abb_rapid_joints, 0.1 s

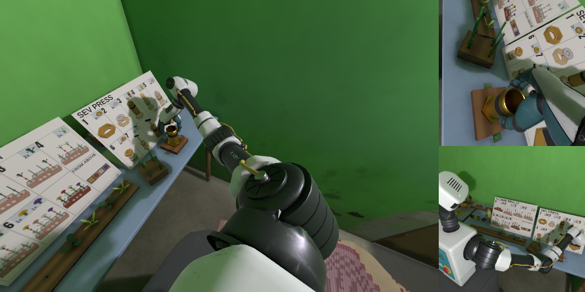R joints 47 34 60 63 -97 -70, 555 -410 97, 0 0 -100, 48 88 0, 50, tips 14 12 125, 24 76 126, 6 76 126, -10 40 66, -21 40 59. Torso joints 324. Base. Head -56 47. Camera 71 -53 644, 34 -57 -75, -83 -56 5
MoveAbsJ [46.8,34.5,60.4,62.6,-97.4,-70.0], vmax, fine, tool0;
g_MoveTo 49.5;
Set_thumb [14.4,11.9,124.7];
Set_index [23.9,76.4,125.8];
Set_middle [6.0,76.4,125.6];
Set_ring [-10.1,40.3,65.7];
Set_little [-21.1,39.6,58.9];
Set_torso [323.7];
Set_base [0.0,0.0,0.0];
Set_head [-56.1,47.0];

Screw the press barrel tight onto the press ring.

MoveAbsJ [37.0,37.1,74.4,61.7,-86.8,-48.0], vmax, fine, tool0;
g_MoveTo 32.6;
Set_thumb [16.5,31.7,121.7];
Set_index [23.1,67.4,123.7];
Set_middle [6.0,66.4,122.7];
Set_ring [-10.0,40.3,62.7];
Set_little [-21.1,39.5,56.9];
Set_base [0.0,-0.1,0.0];
